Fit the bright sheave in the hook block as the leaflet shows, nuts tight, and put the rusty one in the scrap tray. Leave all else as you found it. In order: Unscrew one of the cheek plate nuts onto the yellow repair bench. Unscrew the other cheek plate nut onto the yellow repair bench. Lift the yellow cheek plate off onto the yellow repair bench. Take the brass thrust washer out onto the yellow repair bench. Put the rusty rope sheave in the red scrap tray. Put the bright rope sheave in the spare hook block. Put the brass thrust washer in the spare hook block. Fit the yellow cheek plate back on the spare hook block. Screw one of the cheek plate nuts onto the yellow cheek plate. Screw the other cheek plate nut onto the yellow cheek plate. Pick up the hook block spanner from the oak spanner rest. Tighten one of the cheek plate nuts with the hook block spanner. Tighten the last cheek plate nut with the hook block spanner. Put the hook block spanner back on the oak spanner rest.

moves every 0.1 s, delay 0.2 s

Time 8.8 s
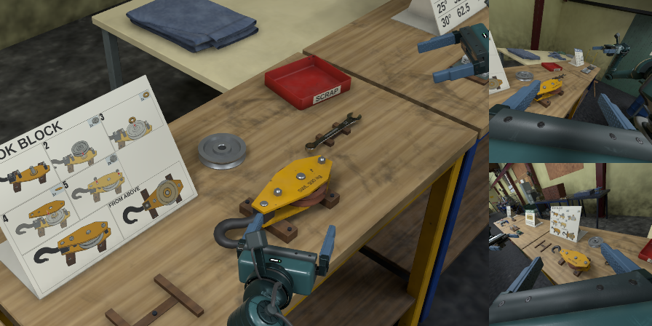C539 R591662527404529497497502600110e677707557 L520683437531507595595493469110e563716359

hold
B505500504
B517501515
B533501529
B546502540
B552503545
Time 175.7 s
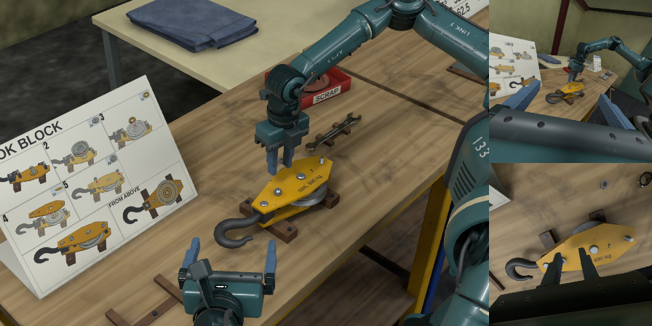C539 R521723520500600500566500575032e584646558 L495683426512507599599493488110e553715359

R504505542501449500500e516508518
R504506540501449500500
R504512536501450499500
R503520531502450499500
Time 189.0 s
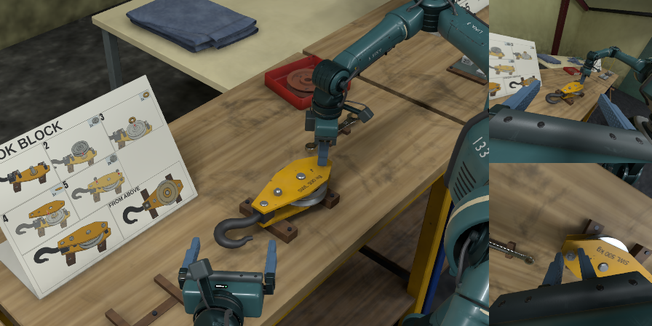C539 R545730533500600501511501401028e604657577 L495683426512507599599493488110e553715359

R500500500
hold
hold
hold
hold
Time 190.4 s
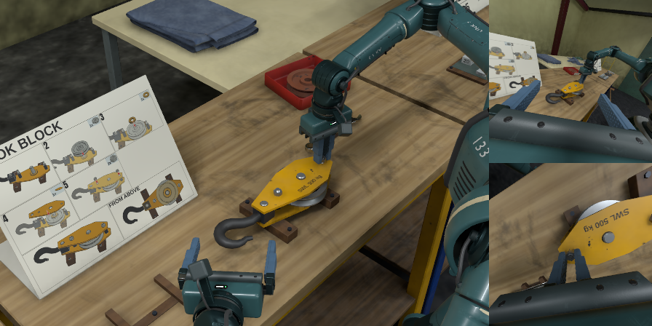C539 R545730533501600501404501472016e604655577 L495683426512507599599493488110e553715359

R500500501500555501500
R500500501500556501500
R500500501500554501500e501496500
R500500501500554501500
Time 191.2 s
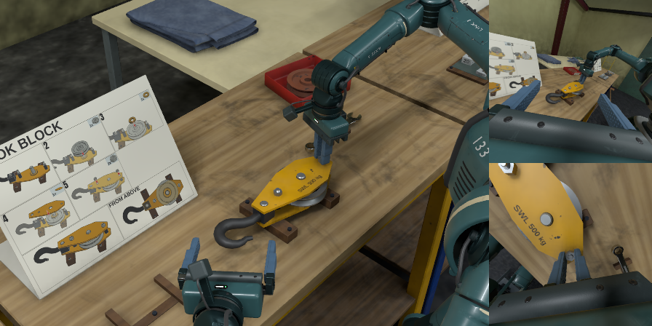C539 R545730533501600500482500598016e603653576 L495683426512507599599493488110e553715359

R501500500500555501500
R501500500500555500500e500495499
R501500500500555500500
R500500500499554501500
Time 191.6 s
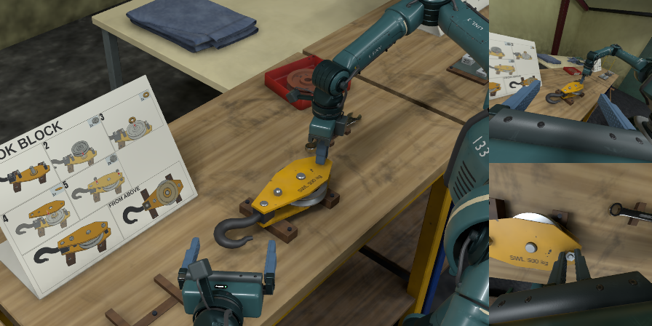C539 R545730533501600500553499585016e603651576 L495683426512507599599493488110e553715359

R500500500499554501500
R500500500499555501500e500493498
R500500500499555501500
R500500500500555501500
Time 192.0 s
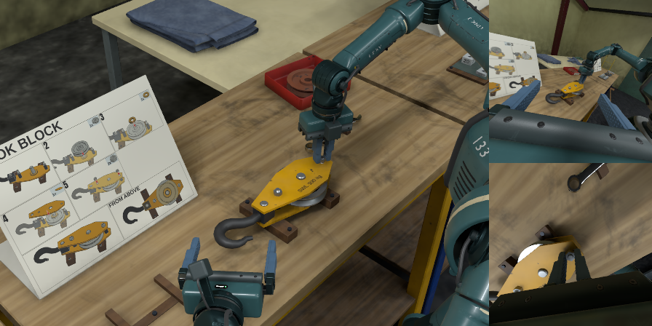C539 R545730533501600500598499518016e603649575 L495683426512507599599493488110e553715359

R500500500500551501500
R500500500500532501500
hold
hold
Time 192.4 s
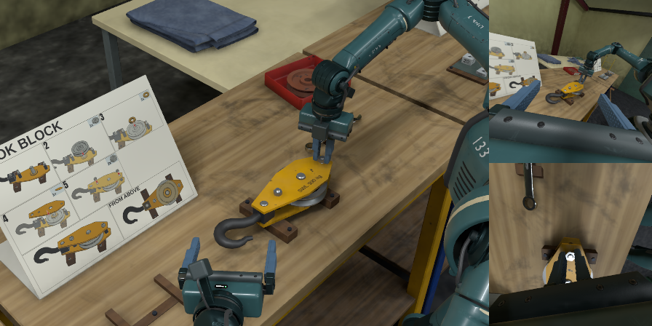C539 R545730533501600501587499451016e602648574 L495683426512507599599493488110e553715359

R500500500500500501500
R500500500500500501512
hold
hold
hold
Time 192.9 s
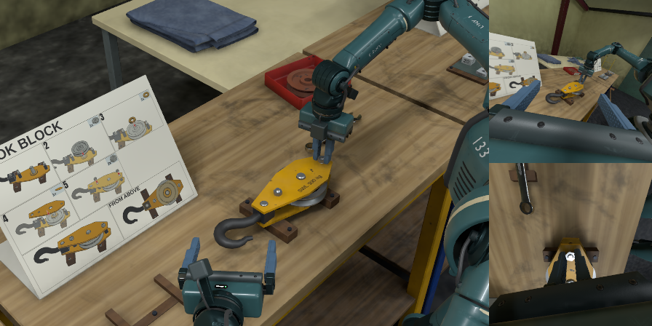C539 R545730533501600501587500450022e603648575 L495683426512507599599493488110e553715359

R500500500500496500500
R500500500500476500500
R500500500500454499500
R500500500501445499500e499502500
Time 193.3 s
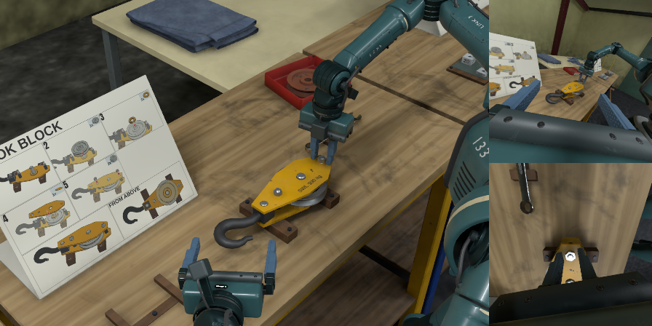C539 R545730533500600500590500457028e603649575 L495683426512507599599493488110e553715359

R500500500501444500500
R500500500500443500500
R500500500500442499500
R499500500501443500500e501501501
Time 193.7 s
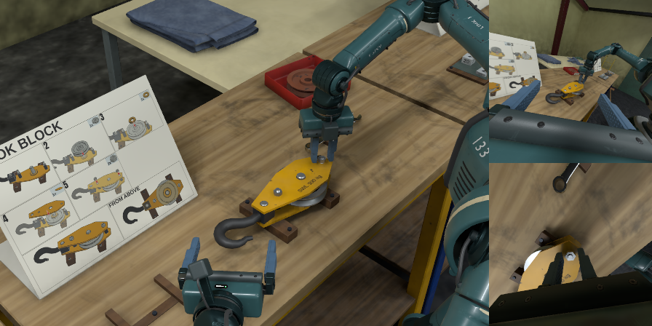C539 R545730533500600500593500537028e603651576 L495683426512507599599493488110e553715359

R500500500501443500500
R500500500501443499500
R500501500500443499500
R500500500500443500500e500501500
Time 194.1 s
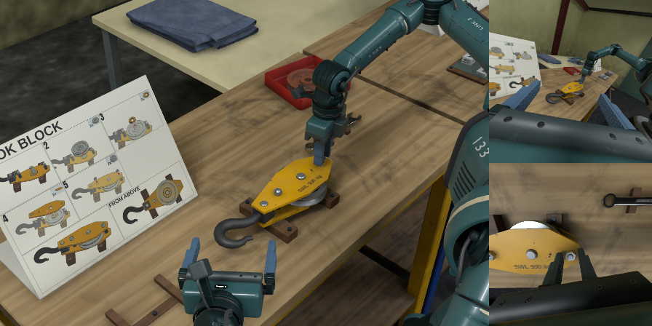C539 R545730533500600501520499598028e603652576 L495683426512507599599493488110e553715359

R500500500500443500500
R500500500501443500500
R500500501501443499500
R500500500500443499500
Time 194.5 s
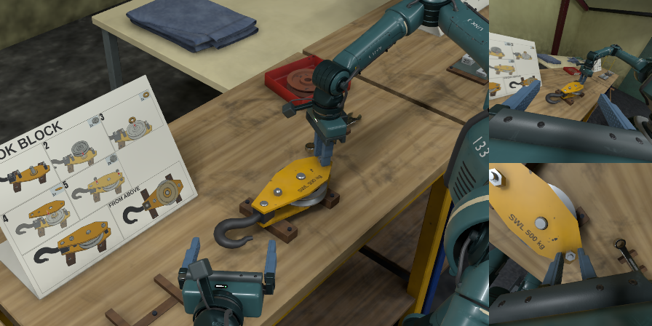C539 R545730533500600501438499578028e604653576 L495683426512507599599493488110e553715359

R500500500500443499500e500500500
R501500500500443500500
R500500499500443500500
R500500500501444499500
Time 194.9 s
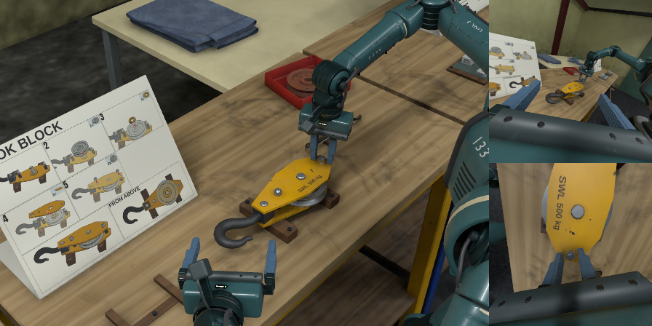C539 R545730533500600500401500514028e604654577 L495683426512507599599493488110e553715359

R500500500501443499500e498500499
R500500500500443500500
R500500500500443500500
R500501500501443499500
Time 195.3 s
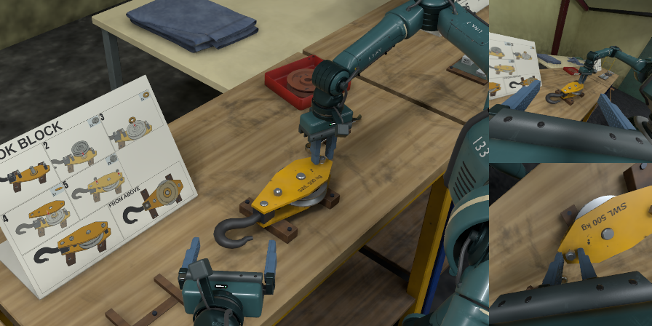C539 R545730533501600501426501433028e604655577 L495683426512507599599493488110e553715359

R500500500501446499472e500499500
R500500500500467500500
hold
R500500500500499500500
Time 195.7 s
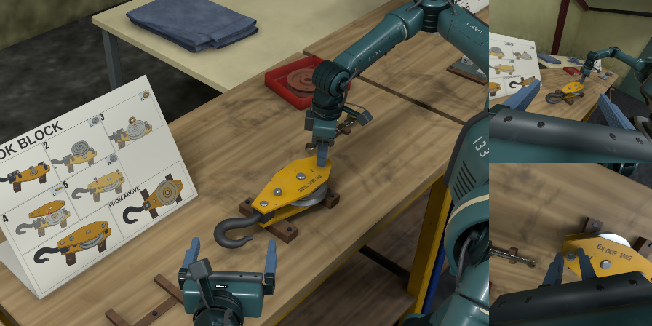C539 R545730533500600501496501400019e604656577 L495683426512507599599493488110e553715359

hold
hold
R500500500500525500500
R500500500500549500500
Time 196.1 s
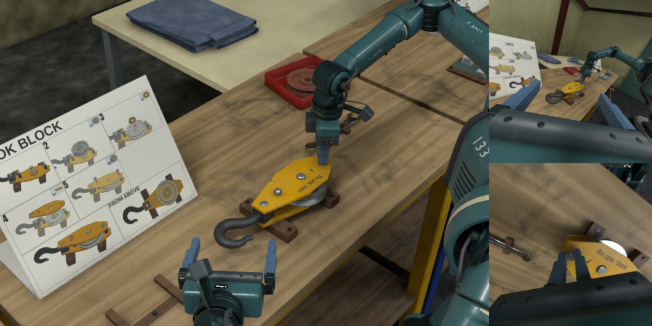C539 R545730533500600500495501400016e604656577 L495683426512507599599493488110e553715359

R500500500499557501500
R500500500499559501500e500495499
R500500501499559501500
R500500501499558501500
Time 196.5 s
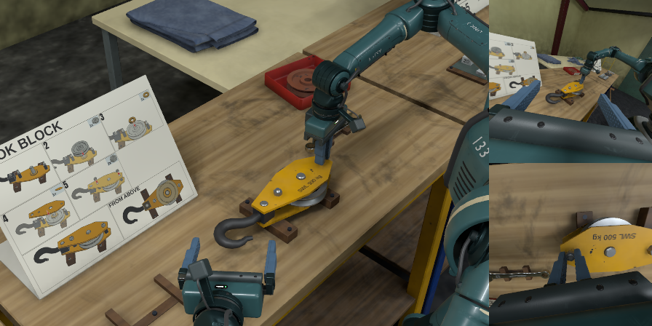C539 R545730533501600501427501431016e604655577 L495683426512507599599493488110e553715359

R500500501499558501500
R500500501500558501500e501496500
R500500501500558501500
R500500501500559501500
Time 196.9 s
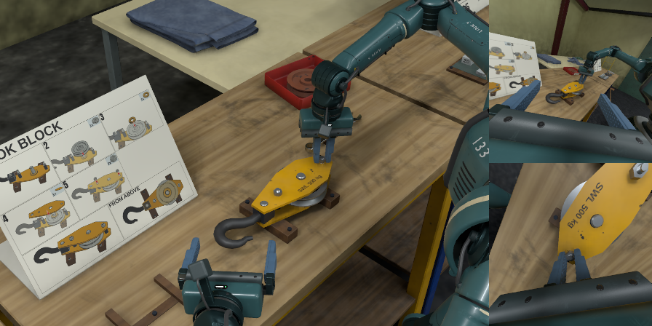C539 R545730533501600500401501512016e603654576 L495683426512507599599493488110e553715359

R501500501500559501500
R501500501500558501500e500495499
R501500501500558501500
R501500501500559501500
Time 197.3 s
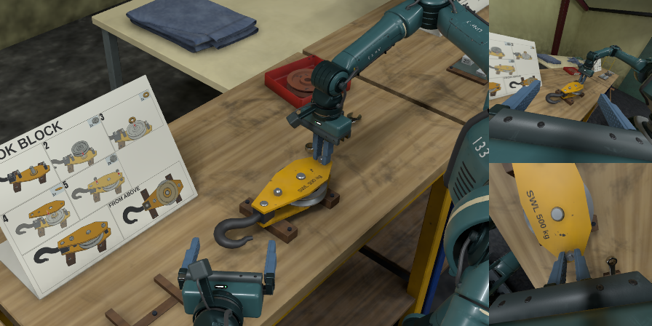C539 R545730533501600500447500585016e603653576 L495683426512507599599493488110e553715359

R501499501500558501500
R501499500500558501500e500495499
R501499500500558501500
R501500500500558500500
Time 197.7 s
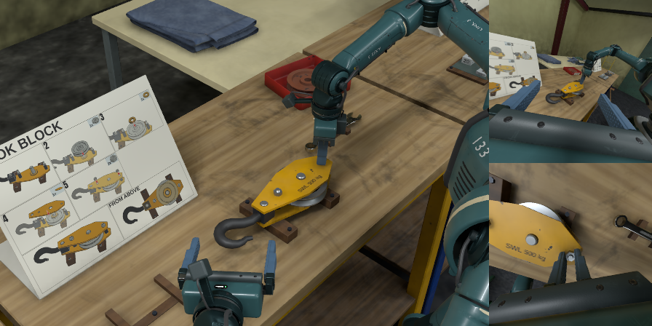C539 R545730533500600500534500594016e603652576 L495683426512507599599493488110e553715359

R501499500500558500500e499495498
R501499500499558501500
R500499500499559501500
R500499500499558501500e499494498
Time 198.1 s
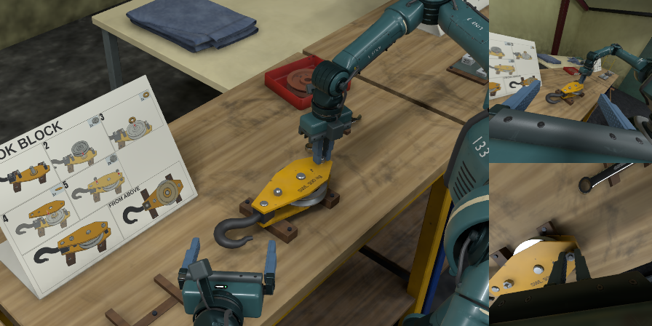C539 R545731533501600500594499534016e603650575 L495683426512507599599493488110e553716359

R500499500500557501500
R500499500500554501500
R500499500499534501500
R500499500500512501500
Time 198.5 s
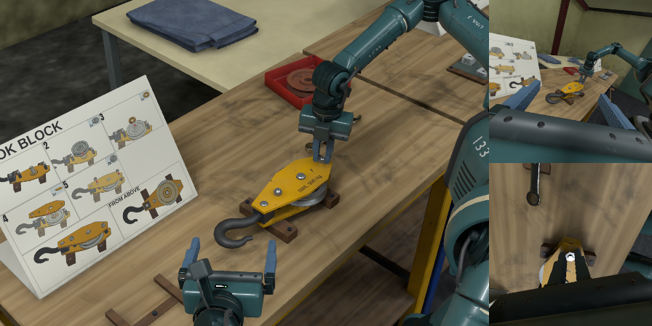C539 R545731533501600501587500450016e602649575 L495683426512507599599493488110e553715359

hold
hold
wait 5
R500498500500500500512
hold
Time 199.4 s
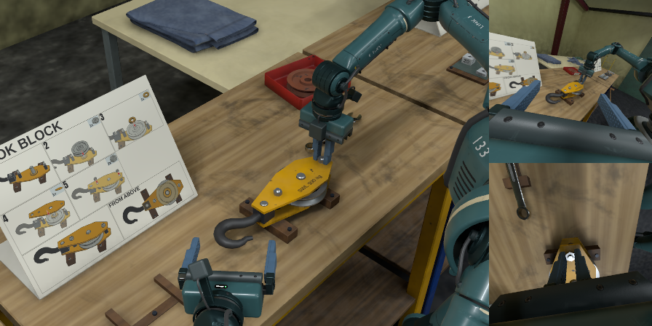C539 R545731533501600501581500441016e603648575 L495683426512507599599493488110e553715359

hold
R500501500
R500501500500487500500
R500501500500464500500
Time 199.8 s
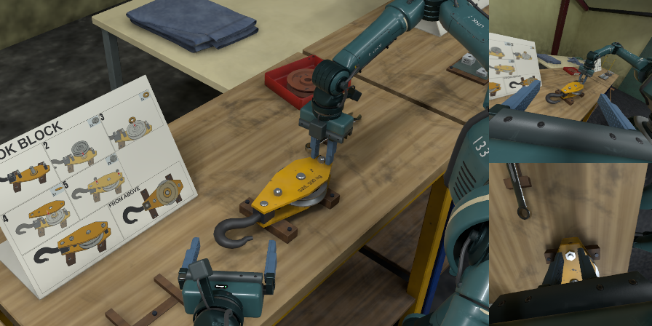C539 R545730533500600501581500441028e603648575 L495683426512507599599493488110e553715359

R500500500500448500500e501502501
R500500500501443500500
R500500499501443499500
R500500499501443499500
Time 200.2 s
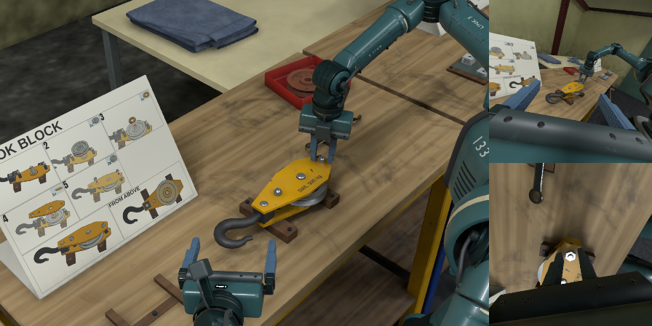C539 R545730534500600500600500495028e603649575 L495683426512507599599493488110e553715359

R500500500500443500500e501502501
R501500500500443500500
R500500500501443500500
R500501500501443499500
